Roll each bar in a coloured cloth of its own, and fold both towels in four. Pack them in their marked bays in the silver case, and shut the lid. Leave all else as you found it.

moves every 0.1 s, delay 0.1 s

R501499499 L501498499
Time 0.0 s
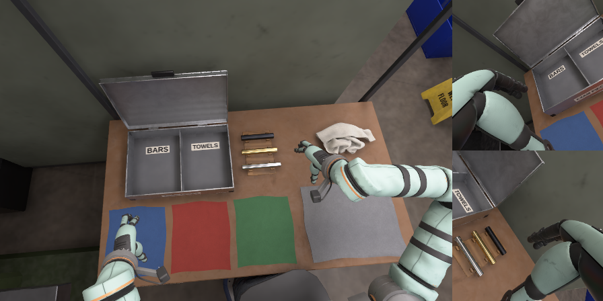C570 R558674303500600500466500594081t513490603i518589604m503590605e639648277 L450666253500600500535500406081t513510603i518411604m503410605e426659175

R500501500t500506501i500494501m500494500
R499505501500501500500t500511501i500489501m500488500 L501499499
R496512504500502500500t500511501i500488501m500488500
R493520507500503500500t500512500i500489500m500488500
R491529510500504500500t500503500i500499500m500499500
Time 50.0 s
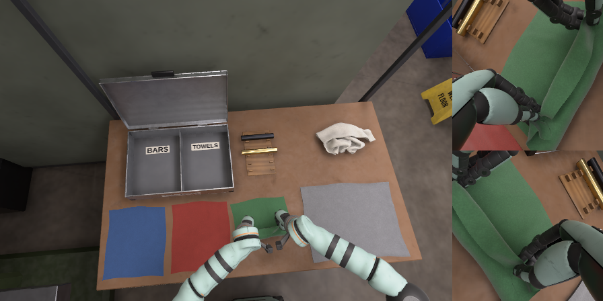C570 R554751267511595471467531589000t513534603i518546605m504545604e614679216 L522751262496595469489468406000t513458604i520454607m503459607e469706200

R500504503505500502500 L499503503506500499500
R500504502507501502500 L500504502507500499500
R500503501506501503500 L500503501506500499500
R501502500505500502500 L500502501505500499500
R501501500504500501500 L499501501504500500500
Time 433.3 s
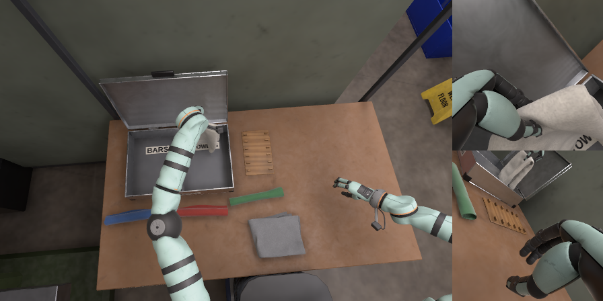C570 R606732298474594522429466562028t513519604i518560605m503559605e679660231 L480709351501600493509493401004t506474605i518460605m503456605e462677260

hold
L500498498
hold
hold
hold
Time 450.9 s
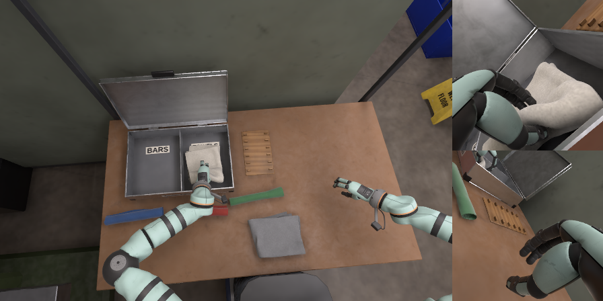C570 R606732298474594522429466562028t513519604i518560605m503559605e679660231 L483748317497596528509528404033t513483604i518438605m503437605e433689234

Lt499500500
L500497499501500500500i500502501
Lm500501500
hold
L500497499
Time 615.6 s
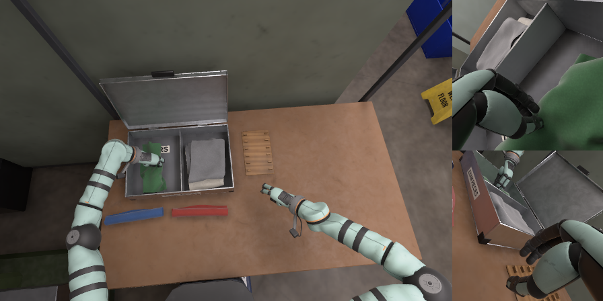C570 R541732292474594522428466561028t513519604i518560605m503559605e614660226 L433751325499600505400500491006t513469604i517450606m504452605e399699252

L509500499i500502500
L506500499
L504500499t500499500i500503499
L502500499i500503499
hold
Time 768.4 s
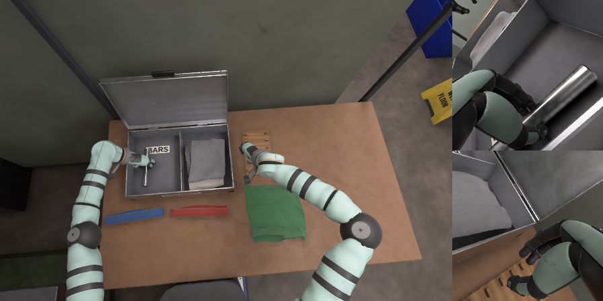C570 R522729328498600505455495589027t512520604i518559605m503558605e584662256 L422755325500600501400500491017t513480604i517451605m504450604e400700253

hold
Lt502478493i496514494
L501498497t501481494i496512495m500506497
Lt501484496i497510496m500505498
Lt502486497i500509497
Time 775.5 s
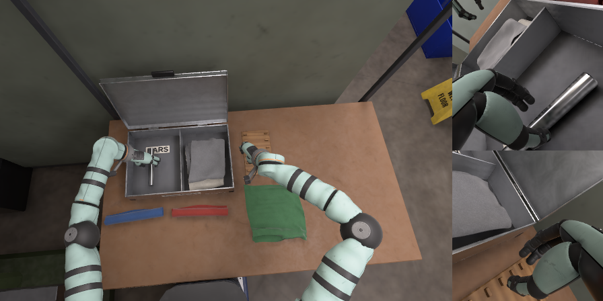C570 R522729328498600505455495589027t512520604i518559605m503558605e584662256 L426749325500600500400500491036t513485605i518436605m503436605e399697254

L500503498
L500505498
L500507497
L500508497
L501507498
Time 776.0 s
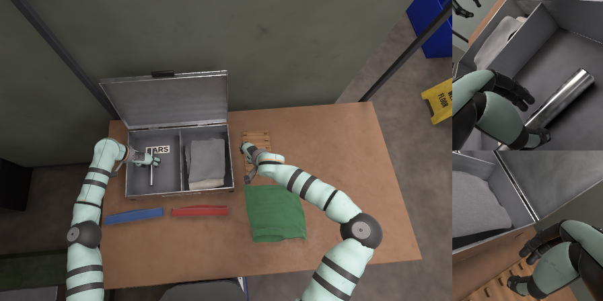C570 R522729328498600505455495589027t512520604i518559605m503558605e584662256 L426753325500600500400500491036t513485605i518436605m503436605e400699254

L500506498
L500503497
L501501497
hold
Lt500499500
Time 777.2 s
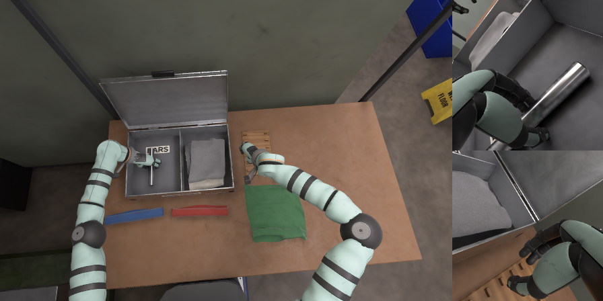C570 R522729328498600505455495589027t512520604i518559605m503558605e584662256 L426756325500600500400500491026t512482605i518443605m503443605e403700254

Lt503475491i499513495m500507497
Lt504469487i499518493m500510496
L500500497
Lt503474489m501509496
hold
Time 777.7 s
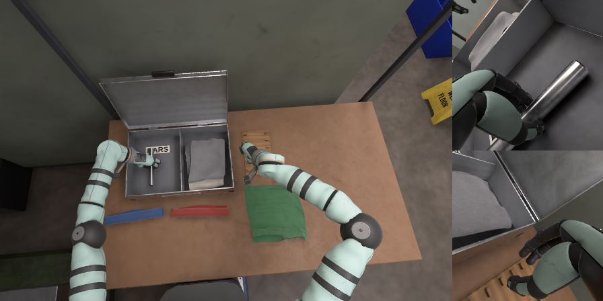C570 R522729328498600505455495589027t512520604i518559605m503558605e584662256 L426756325500600500400500491015t513474604i517447605m503447605e403700254

hold
hold
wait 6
L500499498
L500497498
L500494497
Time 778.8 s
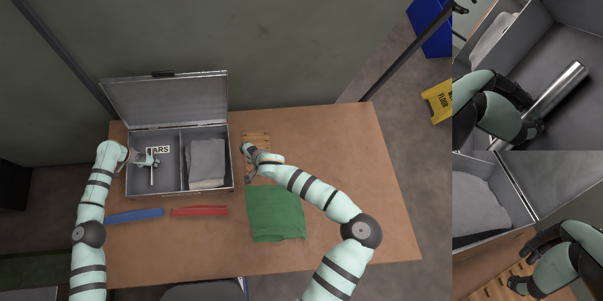C570 R522729328498600505455495589027t512520604i518559605m503558605e584662256 L426756325500600500400500491015t513474604i517447605m504446605e403700254

L500490497
L500486497
L500485497
L500484497
L501486497
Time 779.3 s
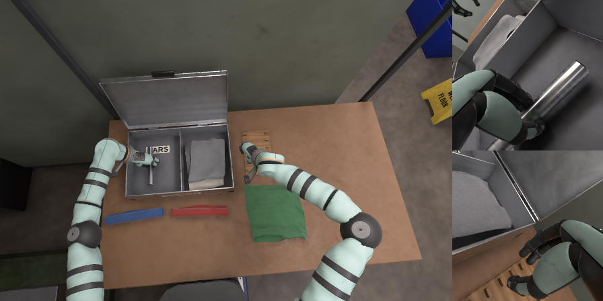C570 R522729328498600505455495589027t512520604i518559605m503558605e584662256 L426753325500600500400500491015t513474604i517447605m504446605e400699254

L501490497
hold
L500495497
hold
hold
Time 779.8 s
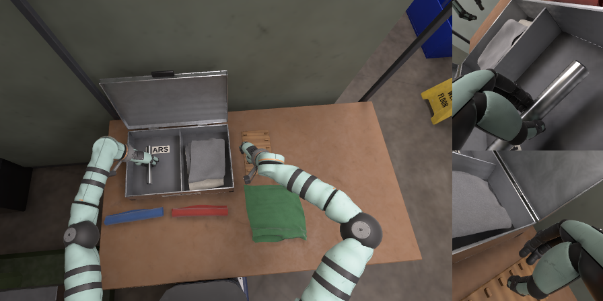C570 R522730328498600505455495589027t512520604i518559605m503558605e584662256 L426749325500600500400500491015t513474604i517447605m504446605e398697253

hold
L501494498t502475490i500518493m500510496
L502490498
L503483497500499500500e498491501
L504477497e497488500
L505473497500498500500t503475490i498515494e497488501
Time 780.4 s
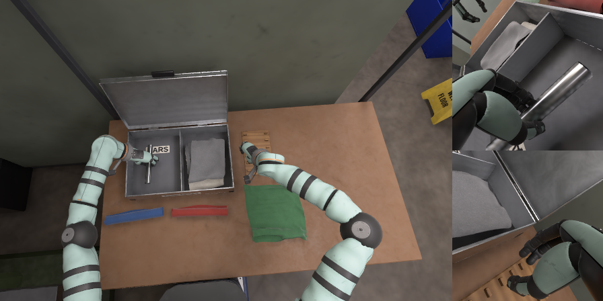C570 R522730328498600505455495589027t512520604i518559605m503558605e584662256 L426745325500600500400500490015t512474604i519448605m504446605e397696253

L506472497500497500500e496488500
L508476496500495500500t503476491e494491498
L511480495500491499500e491494496
L513486494500488499500e488496494
L515491493500486500500t504477491i499514494m500509496e488496494
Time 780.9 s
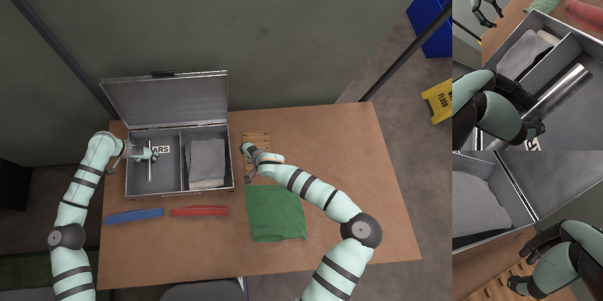C570 R522729328498600505455495589027t512520604i518559605m503558605e584662256 L430734324500600500402500481015t511475604i518448605m504447605e391690251

L516493493500484500500
L516493493500484500500
L516493492500485500500
L516493492501485499500
L516494492500484499500t503476490i498515494
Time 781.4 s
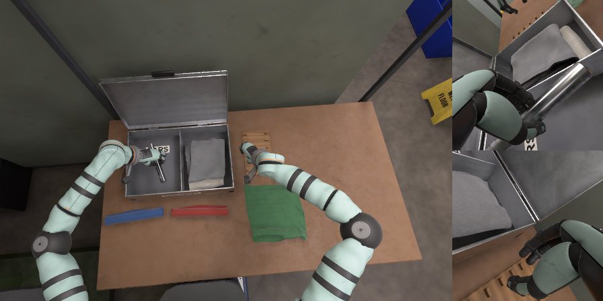C570 R522729328498600505455495589027t512520604i518559605m503558605e584662256 L438731322499600499410499456015t512475604i519448605m504447605e384687248

L516493493500484500500
L516493493500485500500
L516493493500485499500
L516494493500484499500t503475490i500516493m500510496
L516495493500484500500
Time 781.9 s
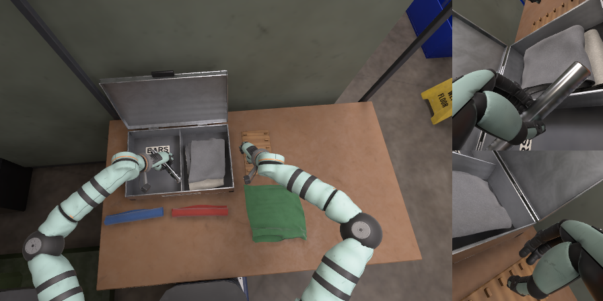C570 R522730328498600505455495589027t512520604i518559605m503558605e584662256 L448729318500600500430500429015t512474604i517447605m504447604e383682247

L516496493500485500500
L515497493500485500500e510491506
L515498493500484500500e512490507
L516497494500484500500
L515497494500484500500
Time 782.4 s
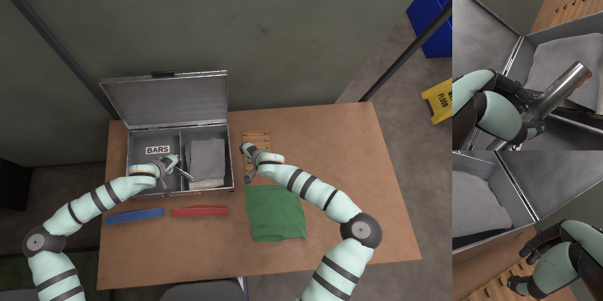C570 R522730328498600505455495589027t512520604i518559605m503558605e584662256 L456729316500600500451500413015t512475604i519448604m503447605e387676250

L515497494501484500500t503476491i498515494m500509496
L515498493500484500500
L515497493500485500500
L515497494500485500500
L515497494500484500500
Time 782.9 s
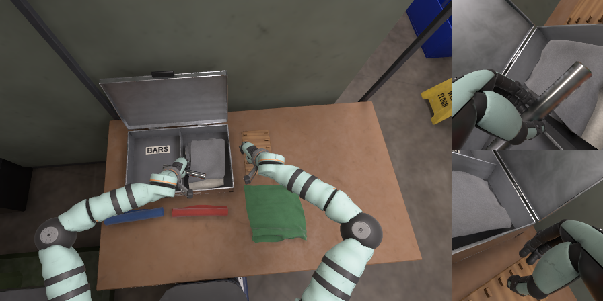C570 R522729328498600505455495589027t512520604i518559605m503558605e584662256 L465729313500600500483500401015t512475604i519448604m503447605e396673254

L513498494500486500500
L511498495500488500500
L508497496500492500500
L504497497501495500500t503477491i498514494
L501497497
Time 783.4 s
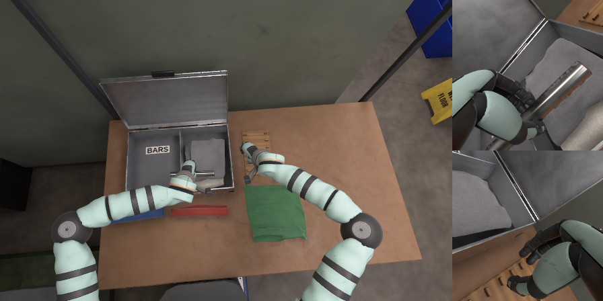C570 R522730328498600505455495589027t512520604i518559605m503558605e584662256 L472730311500600500507500400015t512475604i519448604m503447605e406670257

hold
hold
Lt503476490i499516494
hold
hold
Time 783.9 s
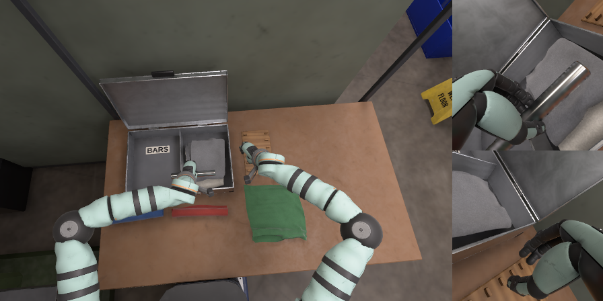C570 R522730328498600505455495589027t512520604i518559605m503558605e584662256 L473730310500600500509500400015t512475604i518448604m503447604e407670257

L499497500
hold
L499497499
hold
hold
Lt503477491i499516494 B499498500
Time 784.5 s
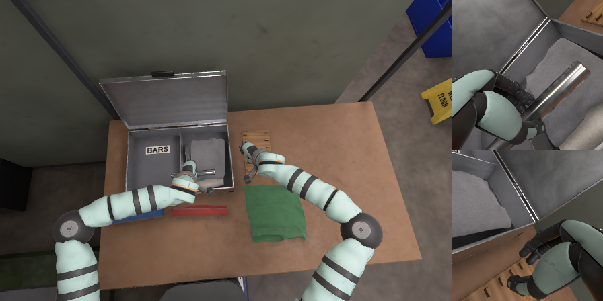C570 R522730328498600505455495589027t512520604i518559605m503558605e584662256 L473730311500600500509500400015t513474604i518447605m503447604e407670257

B495492500
L500497498 B489483500
B484474500
Lt502478491 B479467500
B474460501
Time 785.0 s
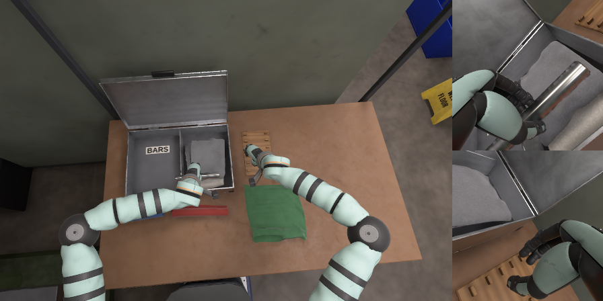C570 R528730325498600504455495589027t512520604i518559605m503558605e591662252 L478730308501600500509500400015t513475604i518447605m503447604e414670254

B470453501
B468449500
B466446500
B465444500
B465445501
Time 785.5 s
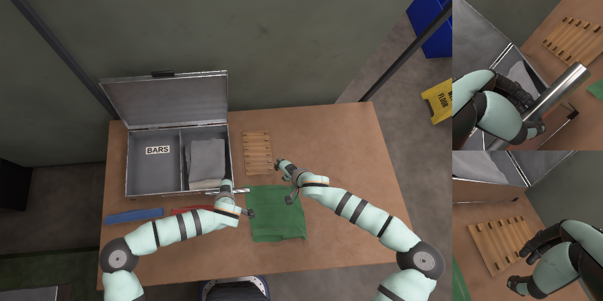C570 R556729310498600505454495589027t512520604i518559605m503558605e619662238 L507730293500600500509500400015t513475604i518448605m503447604e442670239

B466446501
B468449500
B470453500
B474459500
B478466500
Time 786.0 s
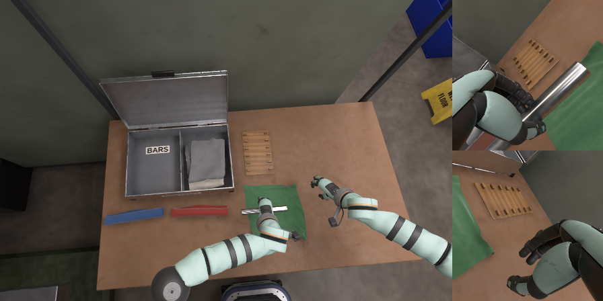C570 R585729296497600505454495589027t512520604i518559605m503558605e649663223 L536730279500600500509500400015t513475604i518448605m503447604e472670224

B483474500
B489482500
B494491500
hold
hold
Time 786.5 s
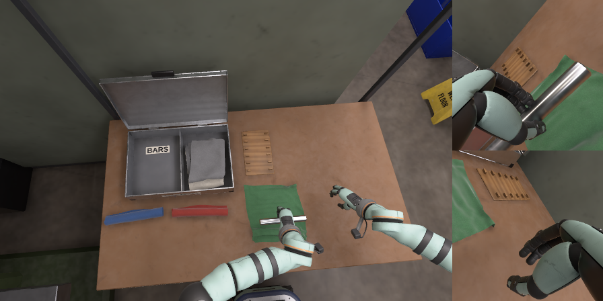C570 R601729288497600505454495589027t512520604i518559605m503558605e662663217 L552730270500600500509500400015t513475604i518448605m503447604e485670217

hold
L501496497500500500500
hold
L501496498
Lt501478492i499515494m501509496
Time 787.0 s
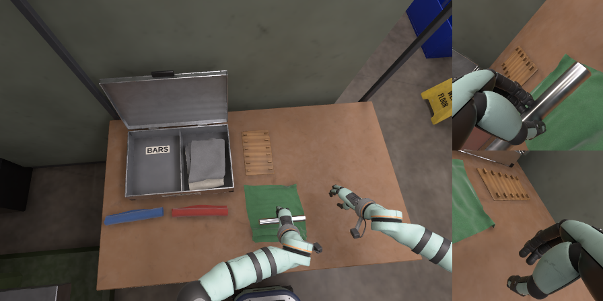C570 R600730288498600505454495589027t512520604i518559605m503558605e663662216 L551730270500600500509500400015t513475604i518448605m503447604e485670217

hold
hold
hold
R499498497 L500499498
R499499495 L500502498
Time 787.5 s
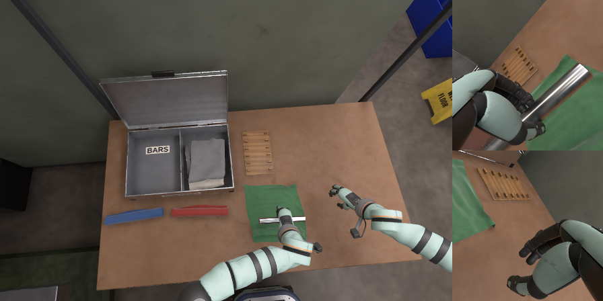C570 R600730288498600505454495589027t512520604i518559605m503558605e662662216 L551730271500600500509500400015t512475604i518448605m504447604e486670217

R498501492 L500507498
R498502489500499500500 L499512498
R497502487 L499517497
R497503486500499500500 L500519497
R497504485 L500520497
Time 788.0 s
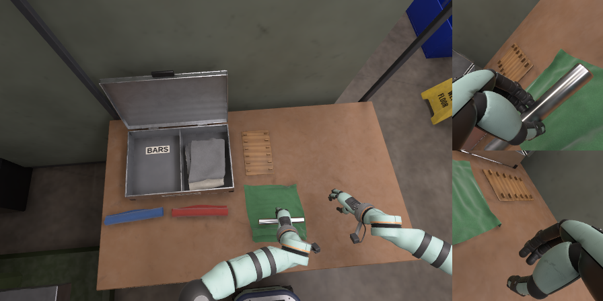C570 R599731284497600505453495588027t512520604i518559605m503558605e664663215 L551737270500600500509500400015t512475604i518448605m504447604e486674217

R496503485500499500500 L500520497
R497503485 L500520497
R497504486500499500500 L500519497
R496504487 L500515498
R496503488499499499500 L499511498
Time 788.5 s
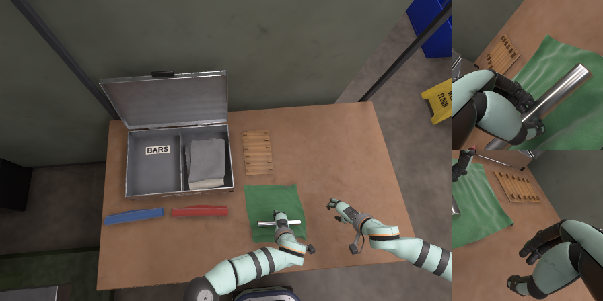C570 R598734277497600505452494587027t512520604i518559605m503558605e667664214 L552749269500600500509500400015t512475604i518448605m504447604e487683218

R496502489 L499507498t503478492
R496502490 L499505498
R496502491 L500504499
R496501492499500500500 L500503499
R498500494 L499501498t504474490m500509497
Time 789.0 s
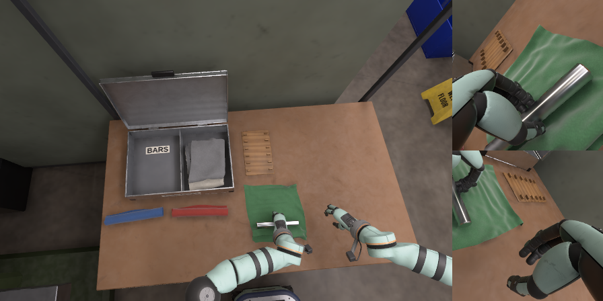C570 R596736272498600504451496587027t512520604i518559605m503558605e667664213 L551755269500600500509500400015t512475604i518448605m504447604e488687218

R498500496 L499499498
hold
hold
Lt503476491
Li499514495
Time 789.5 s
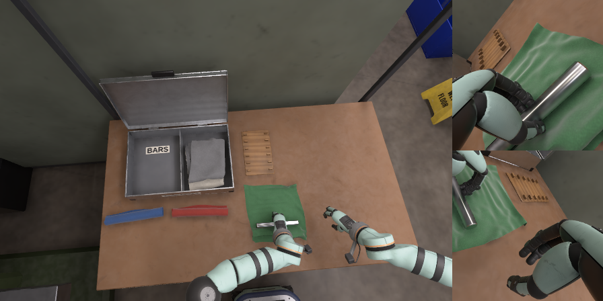C570 R596737270498600503451496587027t512520604i518559605m503558605e667665214 L552757269500600500509500400015t512475604i518448605m503447605e488687218

Lt503477491
Lm500508497
R499498498 Lt503478492i499514495
hold
R499498498 Li499513495
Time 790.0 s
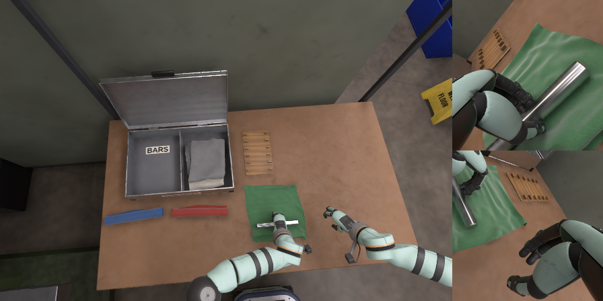C570 R596737270498600503451496587027t512520604i518559605m503558605e667665214 L552757269500600500509500400015t513475604i518447605m503447605e488687218

Lt502479492
hold
Lt502479493i499513496
L499498499t502482494i499511496m501506498
Lt501492497i500503498m501500499
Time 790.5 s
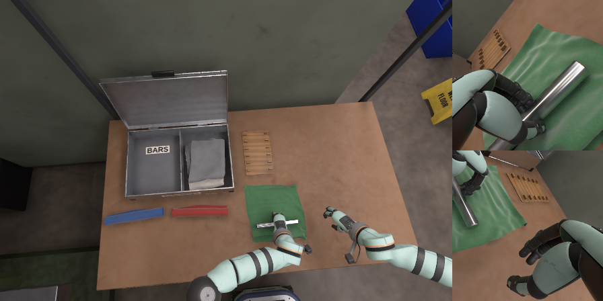C570 R596737270498600503451496587027t512520604i518559605m503558605e667665214 L552757269500600500509500400015t513475604i518447605m503447605e488687218

Lt500504500i501495500m500494500
Lt500508500i501492500m500492500
Lt500509500i500492500m500492500
Lm500495500
Lt500503500i500498500m500499500
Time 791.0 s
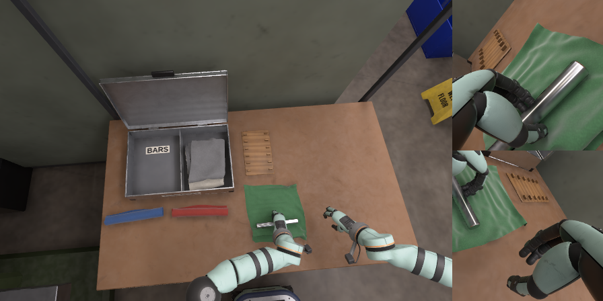C570 R596737270498600503451496587027t512520604i518559605m503558605e667665214 L552757269500600500509500400026t513479604i518441605m503441605e488687218

hold
Li500501500
hold
Lt500499500
hold
L500497499
hold
L499498499
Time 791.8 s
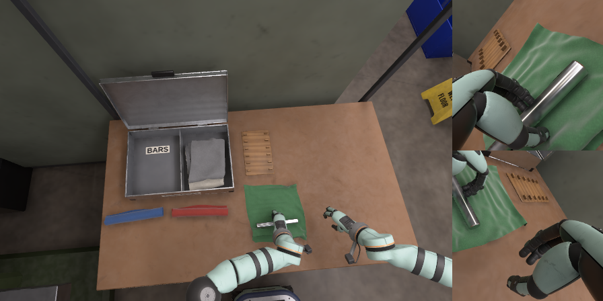C570 R596737270498600503451496587027t512520604i518559605m503558605e667665214 L552756269500600500509500400032t513483604i518438605m503438605e488687218

hold
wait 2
R499498498t500496500i500504500m500504500 L499497498t500501500i500499500m500499500
R498499498 L499495499
R497500497500501499500i500503500 L500492499
R497501496 L500489499
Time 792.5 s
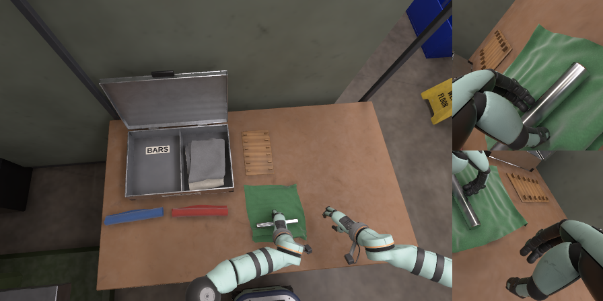C570 R595737270498600503451496587031t512517604i518562605m503561605e667665214 L551756269500600500509500400033t513483604i518438605m503438605e488687218

R496502495499502500500 L500486499
R495503494499502500500 L499485498
R493503493499502500500 L497486497500501500500e497489500
R490503493 L494488495500502500500
R485505492500502499500 L490492491500504500500
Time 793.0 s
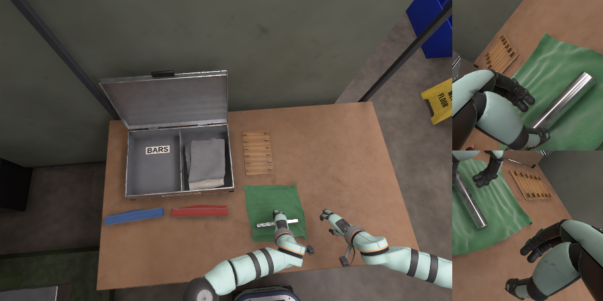C570 R593739267499600501454498589034t512516604i518563605m503562605e665666215 L551749269500600500508500400034t513484604i518437605m503437605e487682218

R480506491500502499500e483503512 L486496488500506500500
R478506490500502500500 L484498486500507500500
R478506490500502500500 L484498486499507500500
R479506490499502500500 L485497486499506500500
R479506490499502500500 L486497486500506500500
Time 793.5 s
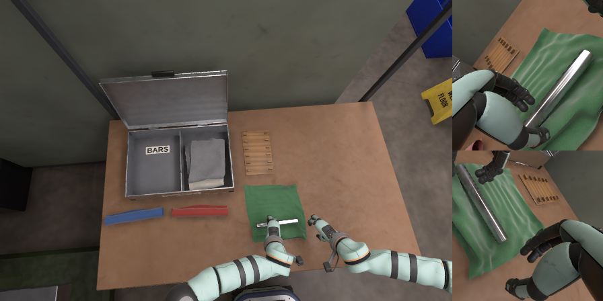C570 R582744263500600501458499591034t512516604i518563605m503562605e658668220 L543747262500600500497500400034t513484604i518437605m503437605e477680214

R479507490500502500500 L486499487500507500500
R480508490500503499500 L487501487499507500500
R483508490499503499500 L490503487499506500500
R487506490499502500500 L494505488499505501500
R492504493500502500500 L497504491499504501500
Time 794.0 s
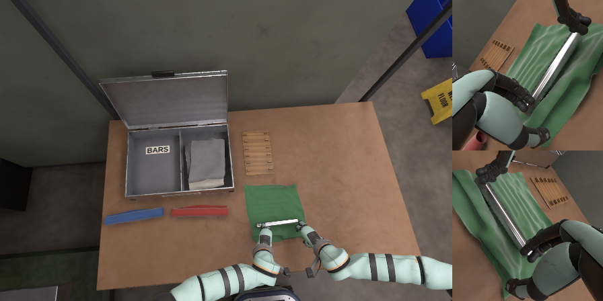C570 R571748258501600499462501593034t512516604i518563605m503562605e648672226 L537748255500600500485500401034t513484604i518437605m503437605e466680209

R496502495 L499502495500503500500
R498500497
hold
R500499499
hold
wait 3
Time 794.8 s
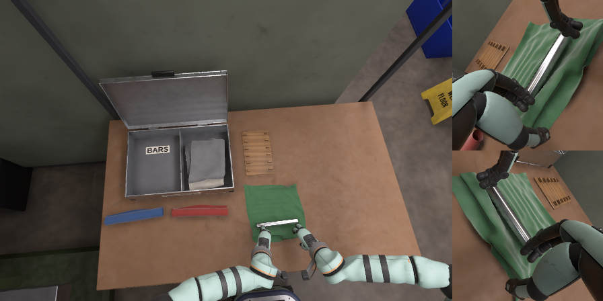C570 R569750256501600499464501593034t512516604i518563605m503562605e645674227 L536750254500600499481499402034t513484604i518437605m503437605e465681208

R501499500 L501499499
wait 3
L500499499
R500500499 L500500499
R500503499 L500502499
R500505499 L500505499
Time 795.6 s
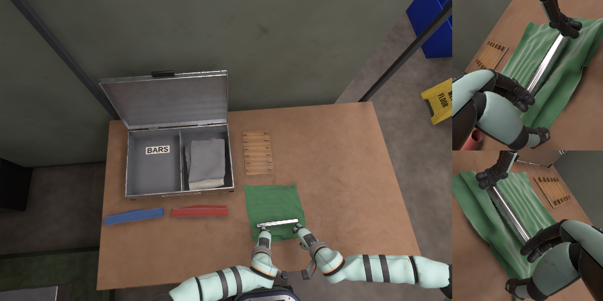C570 R570750256501600499464501593034t512516604i518563605m503562605e645674227 L537750254500600499481499402034t513484604i518437605m503437605e465681209

R500506500 L500506499
R500506500 L500507499
R500507500 L500508499
R500507500 L500507499
R500506500 L501506498
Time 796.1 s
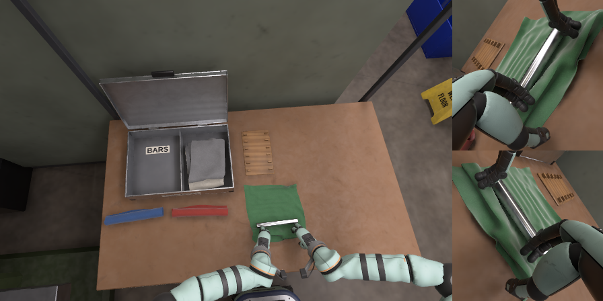C570 R570755257501600499464501593034t512516604i518563605m503562605e645677227 L536755254500600499481499402034t513484604i518437605m503437605e465684209

R500505500 L501505498
R500503499e497501501 L500503499
R500501499
L500502499
hold
